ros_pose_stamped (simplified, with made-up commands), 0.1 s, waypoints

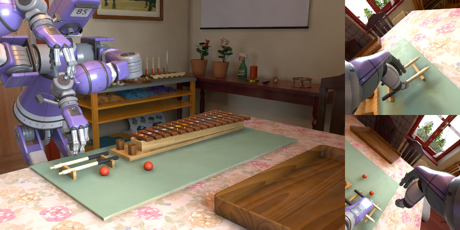R 562 -232 333, 0 0 -100, 99 15 0, 43, tips 15 18 125, 24 76 126, 6 77 126, -10 41 66. L 497 -177 79, 0 1 -100, -100 7 1, 26, tips 15 -26 124, 23 -67 126, 6 -68 125, -10 -40 66. Base. Camera 1508 -682 448, -71 66 -23, 68 73 0
right_pose: {position: {x: 0.5617, y: -0.2322, z: 0.3325}, orientation: {x: 0.652, y: 0.758, z: 0.000, w: 0.001}}
right_gripper: {position: 0.0435}
right_thumb: {thumb_x: 0.0146, thumb_y: 0.0177, thumb_z: 0.1245}
right_index: {index_x: 0.0241, index_y: 0.0759, index_z: 0.1259}
right_middle: {middle_x: 0.0064, middle_y: 0.0765, middle_z: 0.1256}
right_ring: {ring_x: -0.0101, ring_y: 0.0406, ring_z: 0.0662}
left_pose: {position: {x: 0.4973, y: -0.1765, z: 0.0794}, orientation: {x: -0.683, y: 0.730, z: 0.004, w: 0.000}}
left_gripper: {position: 0.0263}
left_thumb: {thumb_x: 0.0153, thumb_y: -0.0263, thumb_z: 0.1240}
left_index: {index_x: 0.0234, index_y: -0.0673, index_z: 0.1256}
left_middle: {middle_x: 0.0062, middle_y: -0.0678, middle_z: 0.1253}
left_ring: {ring_x: -0.0099, ring_y: -0.0402, ring_z: 0.0660}
base: {forward: 0.0000, left: 0.0000, turn_left: 0.000}

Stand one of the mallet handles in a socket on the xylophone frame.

right_pose: {position: {x: 0.5618, y: -0.2318, z: 0.3327}, orientation: {x: 0.650, y: 0.760, z: 0.002, w: -0.001}}
right_gripper: {position: 0.0436}
right_thumb: {thumb_x: 0.0148, thumb_y: 0.0176, thumb_z: 0.1245}
right_index: {index_x: 0.0240, index_y: 0.0759, index_z: 0.1258}
right_middle: {middle_x: 0.0063, middle_y: 0.0766, middle_z: 0.1255}
right_ring: {ring_x: -0.0101, ring_y: 0.0406, ring_z: 0.0658}
left_pose: {position: {x: 0.4985, y: -0.1820, z: 0.0663}, orientation: {x: -0.705, y: 0.709, z: -0.002, w: 0.000}}
left_gripper: {position: 0.0266}
left_thumb: {thumb_x: 0.0154, thumb_y: -0.0262, thumb_z: 0.1240}
left_index: {index_x: 0.0234, index_y: -0.0679, index_z: 0.1256}
left_middle: {middle_x: 0.0062, middle_y: -0.0680, middle_z: 0.1253}
left_ring: {ring_x: -0.0099, ring_y: -0.0396, ring_z: 0.0659}
base: {forward: 0.0003, left: 0.0003, turn_left: 0.000}
